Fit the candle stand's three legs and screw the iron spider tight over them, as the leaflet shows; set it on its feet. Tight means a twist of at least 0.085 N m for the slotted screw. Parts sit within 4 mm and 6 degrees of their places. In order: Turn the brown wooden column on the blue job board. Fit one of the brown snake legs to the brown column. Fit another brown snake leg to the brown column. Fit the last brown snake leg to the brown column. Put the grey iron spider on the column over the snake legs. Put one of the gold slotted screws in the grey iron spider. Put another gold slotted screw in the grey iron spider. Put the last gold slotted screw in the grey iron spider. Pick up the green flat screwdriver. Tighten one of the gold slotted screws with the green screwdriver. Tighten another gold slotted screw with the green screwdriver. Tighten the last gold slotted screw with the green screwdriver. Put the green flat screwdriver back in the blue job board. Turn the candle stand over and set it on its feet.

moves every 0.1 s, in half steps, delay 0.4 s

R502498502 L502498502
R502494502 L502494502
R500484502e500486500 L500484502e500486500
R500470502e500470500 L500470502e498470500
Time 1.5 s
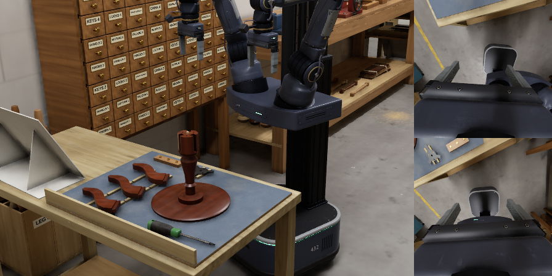C521 R480622770500600500442500582110e505559845 L543624724500600500442500581110e612558761

R502458502e500458500 L500458502e500458500
R502450502e500456500 L502448504e500456500
R502444502e500456500 L502444504e500456500
R500450504e500458500 L502450502e500458500
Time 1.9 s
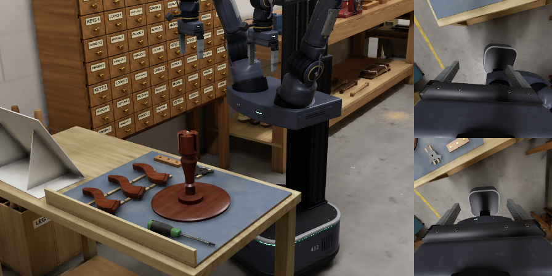C521 R480620770500600500442500582110e505558845 L543621724500600500442500581110e612557761

R500456502e500458500 L500456502e498458498
R500458502e500458500 L500458502e498458498
R502458502e500458500 L500460502e498458500
R502460502e500458500 L502460502e500458500
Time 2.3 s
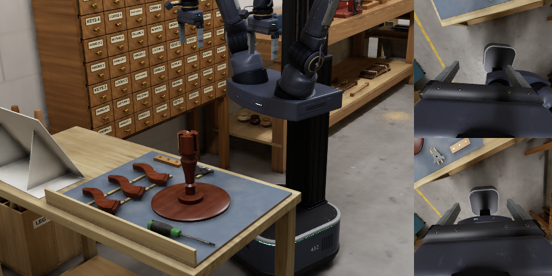C521 R480609770500600500442500582110e505549845 L543611724500600500442500581110e612548762

R502456502e500458500 L502456502e500458500
R502456502e500458500 L502456502e500458500
R502458502e500458500 L502456502e500458500
R500460502e500458500 L500460504e500458500
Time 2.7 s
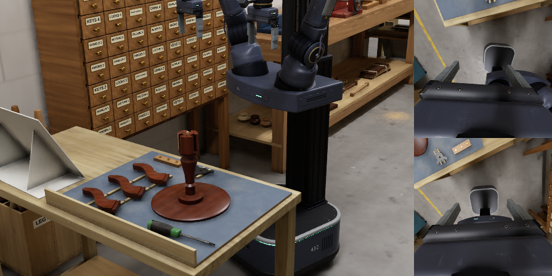C521 R480600770500600500442500582110e505540845 L543602724500600500442500581110e612539761

R500468504e498458500 L500468502e498458498
R502484504e498472500 L502484502e498472498
hold
hold
